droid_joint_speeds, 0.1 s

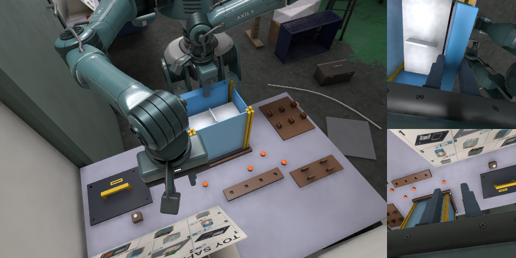R joints 95 31 -85 54 -91 99 26, 606 -275 331, 0 0 -100, -6 -100 0, 32. L joints 104 -6 -104 101 101 -73 13, 303 -106 243, 0 0 -100, -100 0 0, 25. Torso joints 472. Base. Camera 797 -276 768, -57 13 -81, 35 93 -10

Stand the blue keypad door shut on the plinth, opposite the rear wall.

[0.00, 0.00, 0.00, 0.00, 0.00, 0.00, 0.00, 0.71, -0.04, -0.01, -0.05, -0.01, -0.05, 0.04, 0.01, 1.00, 0.000, 0.000, 0.000, 0.00]
